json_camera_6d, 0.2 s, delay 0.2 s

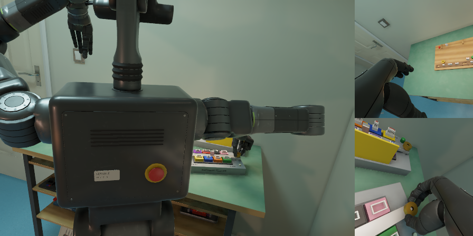R 290 170 1141, -10 93 34, 74 -16 65, 22, tips 15 29 124, 24 66 125, 6 65 124, -10 43 56, -22 42 51. L -319 -229 837, -9 94 34, 23 35 -91, 96, tips 15 12 123, 21 -106 124, 4 -106 125, -13 -107 122, -28 -104 102. Base. Camera 598, 9 -94 -34
{"right": {"position": [0.290, 0.170, 1.141], "rotation": [-0.668, -0.315, 0.674, 0.738, -0.164, 0.655], "gripper": 0.022, "thumb": [0.015, 0.029, 0.124], "index": [0.024, 0.066, 0.125], "middle": [0.006, 0.065, 0.124], "ring": [-0.010, 0.043, 0.056], "little": [-0.022, 0.042, 0.051]}, "left": {"position": [-0.319, -0.229, 0.837], "rotation": [0.970, 0.002, 0.245, 0.229, 0.348, -0.909], "gripper": 0.096, "thumb": [0.015, 0.012, 0.123], "index": [0.021, -0.106, 0.124], "middle": [0.004, -0.106, 0.125], "ring": [-0.013, -0.107, 0.122], "little": [-0.028, -0.104, 0.102]}, "base": [0.000, 0.000, 0.000]}

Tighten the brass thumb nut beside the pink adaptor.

{"right": {"position": [0.290, 0.168, 1.142], "rotation": [0.192, -0.318, 0.928, 0.978, 0.142, -0.154], "gripper": 0.007, "thumb": [0.018, 0.042, 0.120], "index": [0.022, 0.056, 0.122], "middle": [0.006, 0.058, 0.121], "ring": [-0.010, 0.043, 0.055], "little": [-0.021, 0.042, 0.051]}, "left": {"position": [-0.319, -0.229, 0.838], "rotation": [0.970, 0.001, 0.244, 0.229, 0.347, -0.909], "gripper": 0.096, "thumb": [0.015, 0.012, 0.123], "index": [0.021, -0.106, 0.124], "middle": [0.004, -0.106, 0.125], "ring": [-0.013, -0.107, 0.122], "little": [-0.028, -0.104, 0.102]}, "base": [0.000, 0.000, 0.000]}
